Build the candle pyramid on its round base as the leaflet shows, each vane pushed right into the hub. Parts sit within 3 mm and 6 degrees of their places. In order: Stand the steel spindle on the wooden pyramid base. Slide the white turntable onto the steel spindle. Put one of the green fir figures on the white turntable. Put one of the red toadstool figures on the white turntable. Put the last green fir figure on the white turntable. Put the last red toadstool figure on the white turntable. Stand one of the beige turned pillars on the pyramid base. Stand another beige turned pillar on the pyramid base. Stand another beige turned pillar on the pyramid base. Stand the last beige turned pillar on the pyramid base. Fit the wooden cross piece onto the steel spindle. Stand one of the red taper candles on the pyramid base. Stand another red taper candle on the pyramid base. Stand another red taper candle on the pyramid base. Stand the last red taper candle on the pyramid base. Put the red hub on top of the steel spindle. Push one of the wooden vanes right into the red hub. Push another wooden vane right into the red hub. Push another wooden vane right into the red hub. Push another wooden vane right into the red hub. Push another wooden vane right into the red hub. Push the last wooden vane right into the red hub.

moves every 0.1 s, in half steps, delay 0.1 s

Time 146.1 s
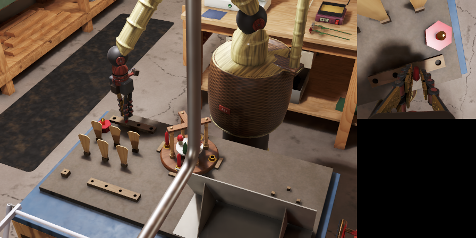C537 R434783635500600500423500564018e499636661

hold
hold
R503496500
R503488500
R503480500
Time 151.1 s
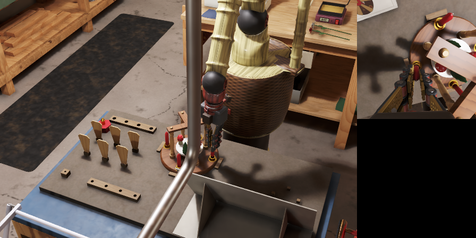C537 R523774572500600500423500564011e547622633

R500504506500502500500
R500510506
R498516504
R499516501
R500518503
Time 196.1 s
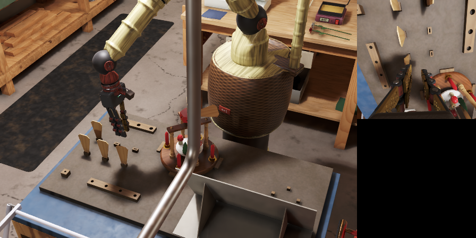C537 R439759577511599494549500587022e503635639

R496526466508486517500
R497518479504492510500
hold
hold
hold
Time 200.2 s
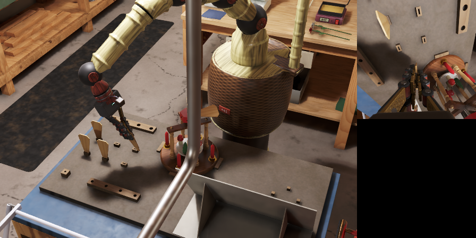C537 R445762576538592494558481579002e493648634

R534490525499520463500
R533488527497522462500
R534488525497522462500
R534488525499520463500
R534488525497520464500
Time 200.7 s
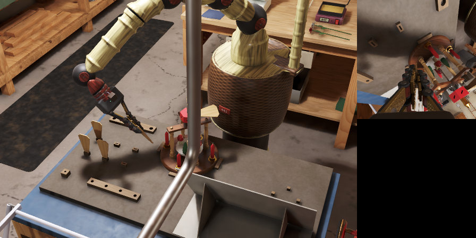C537 R453760582563575483563462568002e486652640

R534486525497520464500
R536486527499520463500
R534484525499520463500
R533484524499520463500
R533482521499520463500
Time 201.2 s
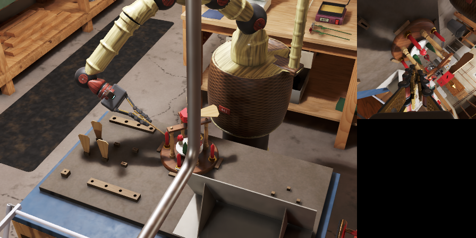C537 R462757589580550468559442557002e481656646

R532482523499520463500
R533482524497520464500
R532480525497520464500
R532478523497520464500
R530478521500520465500
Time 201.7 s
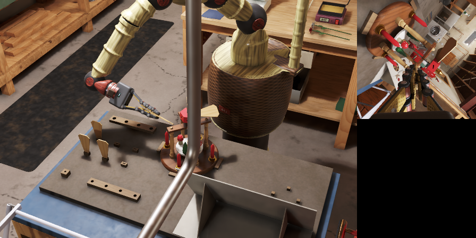C537 R469753595585523452547426548002e477660653

R530478521500520465500
R527476521499520466500
R527476521498514477500
R525478518498506489500
R515484511
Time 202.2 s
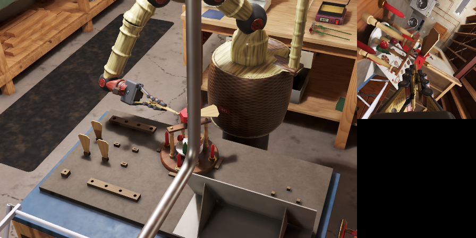C537 R475749599579501439534416542002e476660660

hold
hold
R503498500
hold
hold
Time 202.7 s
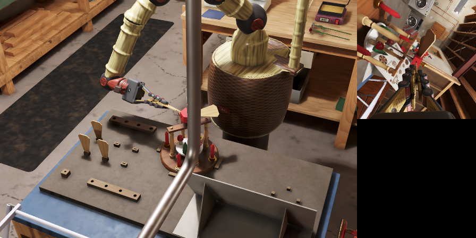C537 R477747601579500439533416543002e476659661

R506496500
hold
hold
hold
R510498499503500500500
R514498498
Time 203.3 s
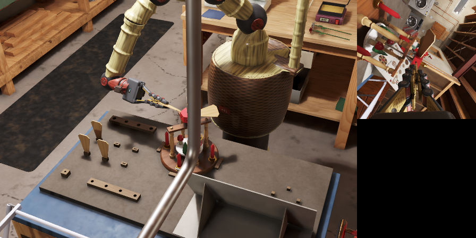C537 R477747601579500439533416543002e477659661

R514498498
R509496498
R506498497
R506498497
R506498497
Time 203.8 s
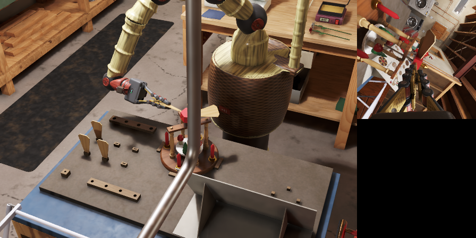C537 R479747600579501439533415542002e477658660

R506498497
R509496498
R510496496
R510496496
R510498496
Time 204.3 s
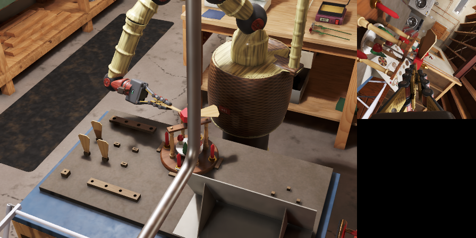C537 R480747599579501439533415542002e478658659

R509498498
R509496498
R507496496
R509498495
hold
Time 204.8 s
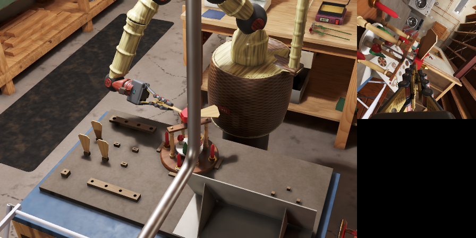C537 R482747598579501439533415542002e478657659

hold
hold
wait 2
R512496510501516501500
R522496521501534501500
R529494528500544500500
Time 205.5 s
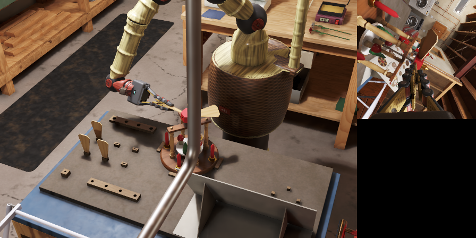C537 R483748598577501437534415540002e479656659

R531496528500542500500
R530498521501540501500
R529498517501540501500
R532498514500540500500
R535498514500540500500
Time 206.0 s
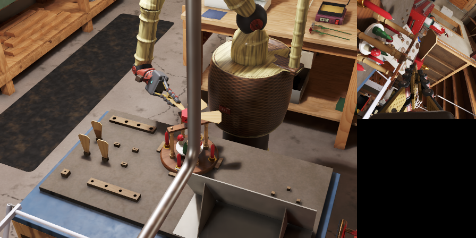C537 R490747604548501412547415525002e485646672

R536496513501540499500
R536496510503540500500
R538496506500540500500
R538498503499540501500
R537498502500542500500
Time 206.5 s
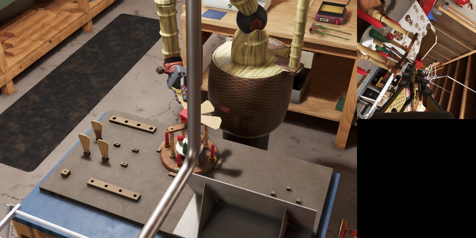C537 R498747607513502401553415506002e491642677

R535498500500538500500
R525498501500524500500
hold
hold
hold
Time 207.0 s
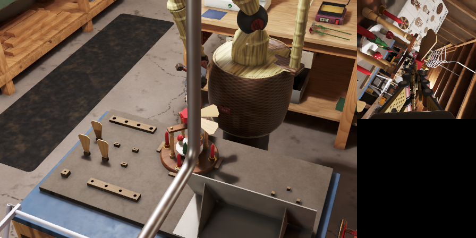C537 R505747607487502401552415492002e494644672

R501496501500500500500
hold
hold
hold
hold
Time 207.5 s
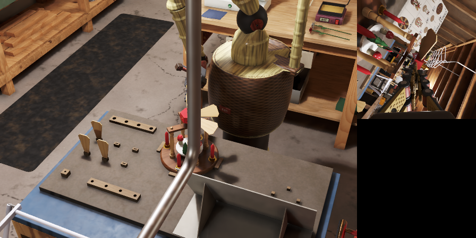C537 R504747607487502401552415492002e494644672

R503498500500500500526
hold
hold
hold
hold
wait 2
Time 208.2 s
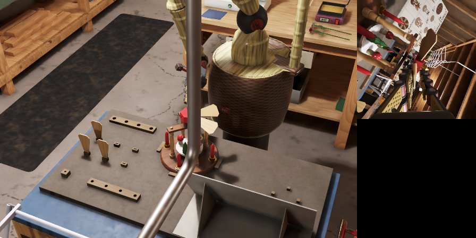C537 R505747607487502401552415492014e494644672

hold
hold
hold
R505496526
R510496567
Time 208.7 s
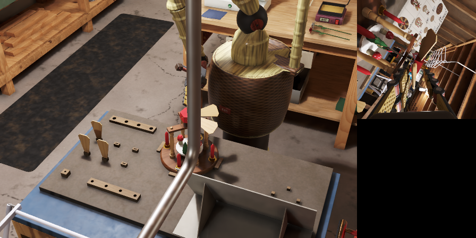C537 R504747607487502401552415492032e494644672

R509494590503494506490
R504490581508484514500
R487486548513474523500
R469482507516470526500
R456478478517470528500
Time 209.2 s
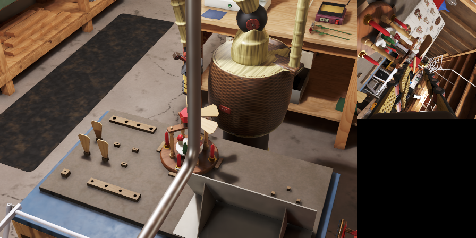C537 R504746624499507400562422494032e496639694

R453478470519470526500
R452480474517472528500
R451482477516472526500
R450484475516474526500
R450486472516474526500
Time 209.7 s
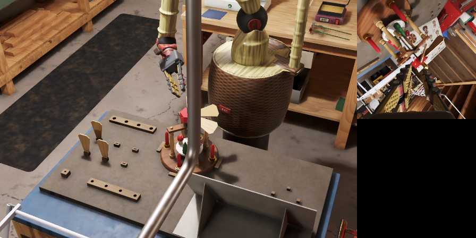C537 R491741617521524405579439502022e504625686

R450490470516472526500
R450492470516472526500
R449492471516472526500
R450492472516474526500
R450494472516474526500
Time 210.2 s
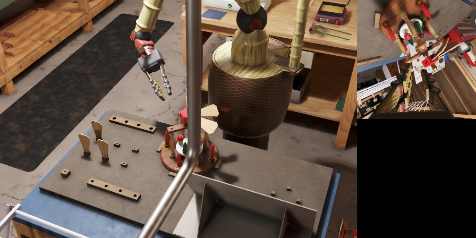C537 R478740610535541416588455514022e506621678

R450494472514474527500
R450496472516472526500
R450498472516472526500
R449500471516474526500
R447500472514474527500
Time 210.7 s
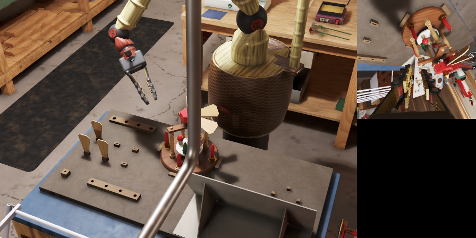C537 R463740602542562434590474534022e504621670

R449502474514472527500
R449504474516472526500
R450510472516474526500
R452512471516474526500
R452516474516472529500
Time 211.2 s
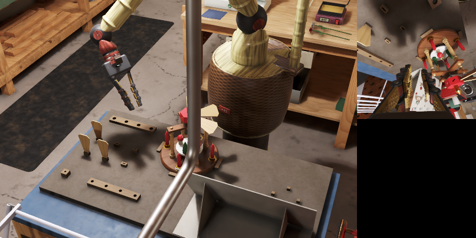C537 R449742595540580454584488553022e500625661

R452518474516472529500
R453522475516474526500
R454524477516474526500
R454528477514472527500
R456528476514472527500
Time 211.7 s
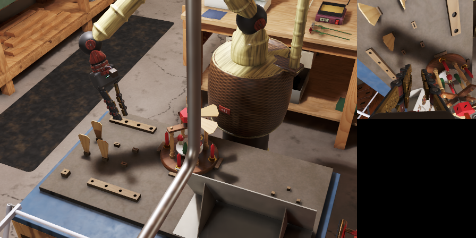C537 R436748588529593475570497571022e497631651

R458532478517472528500
R461536479517472528500
R463540480514472527500
R463540480514472527500
R467538484513476523500
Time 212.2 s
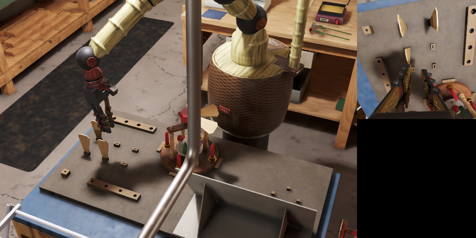C537 R425757583513599492552500585022e495639640

R472534488509484516500
R482524492504492510500
hold
hold
hold
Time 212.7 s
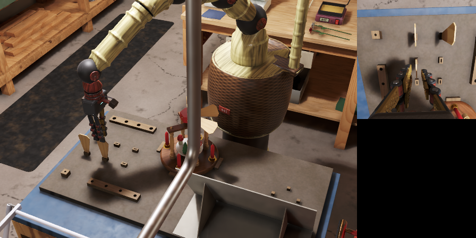C537 R419764579501600500541500591022e494646635

hold
hold
R500498500
hold
hold
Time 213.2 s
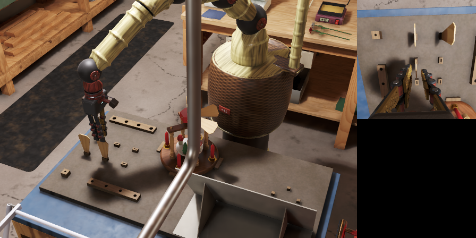C537 R419764579501600500541500591022e494645635

hold
R501534501
R501568501501502501500
R503572503
R500540500
R503512503
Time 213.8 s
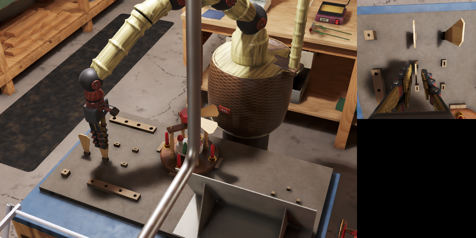C537 R418773579500600501542499591022e491651633

hold
R504494502
R503496500499500501478
hold
R503498500500500500500
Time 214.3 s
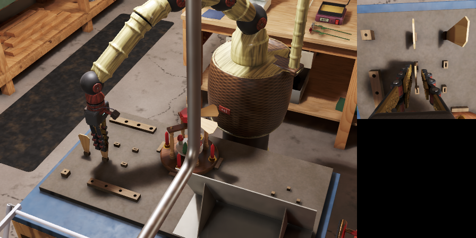C537 R418777580500600500542500591022e491652633

hold
hold
hold
hold
R501496501
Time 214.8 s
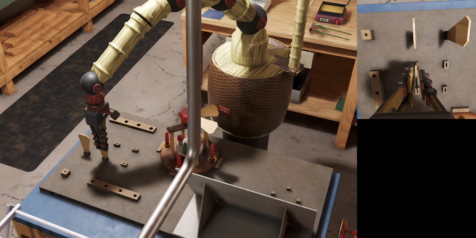C537 R418777579500600500542500591007e491652633

hold
hold
hold
R501488501
R501478501
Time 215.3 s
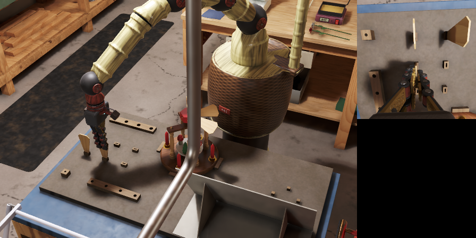C537 R418777579500600500542500591002e491652633

R503468500
R504464502500502497500
R508458503501508486500
R513454505500516473500
R521456508499520466500
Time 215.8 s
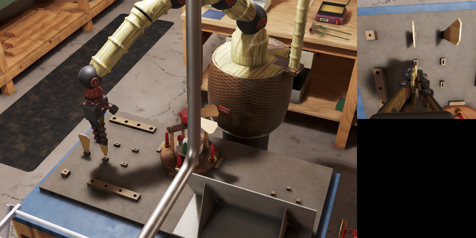C537 R419770580503600500544498590002e492650634

R532462511497520464500
R542470516499520463500
R547476516499520463500
R550482516499520463500
R549484518499522463500
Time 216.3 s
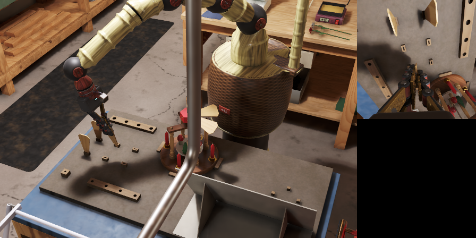C537 R426762582532595496556484581002e486653637

R549484518499522463500
R552486518499520463500
R550484516499520463500
R550484516499520463500
R549482518499522463500
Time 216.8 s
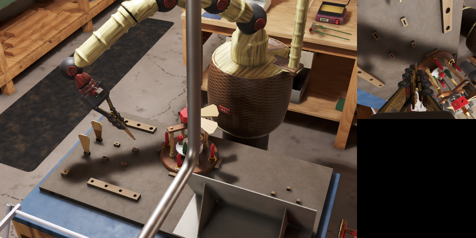C537 R438758586558580487563466570002e482656642

R550482516499522463500
R549482518499522463500
R549484518499520463500
R549484518497520464500
R547484516497520464500
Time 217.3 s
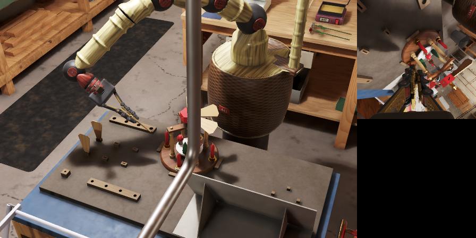C537 R450755591576559473561447559002e478658647

R547482516497520464500
R547484516499520463500
R547482516499520463500
R547482516500520465500
R546482517499520466500
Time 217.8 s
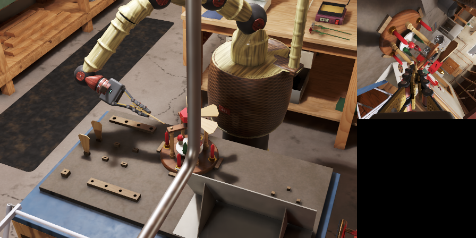C537 R461751595584533458552430549002e476659653

R546482517499520466500
R546484517497520464500
R545484516499520466500
R540486514500512476500
R533488513500506489500
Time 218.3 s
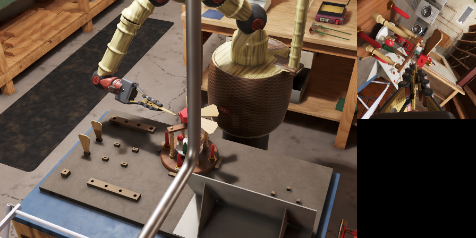C537 R472748598582509443538418543002e476659659

R522492507
R510494502
hold
hold
R508498500500498500500
